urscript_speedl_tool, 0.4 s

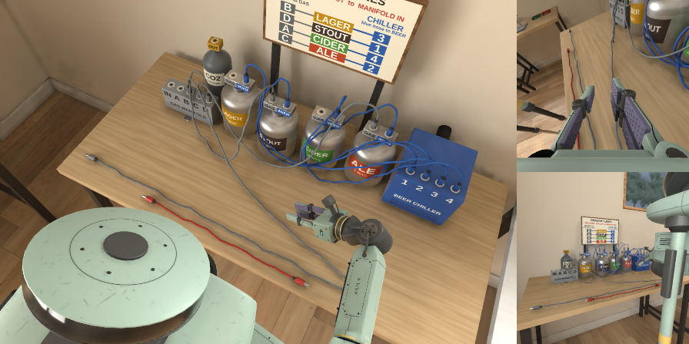R 118 1014 483, -66 55 51, 71 25 66, 28. Base. Camera 1950, 1 85 52, 100 -1 0

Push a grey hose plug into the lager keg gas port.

speedl(in_tool([-0.186, 0.027, -0.208, -0.12, -0.67, -0.26]), a=5)
rq_move(196)
set_base([0.000, 0.000, 0.000])
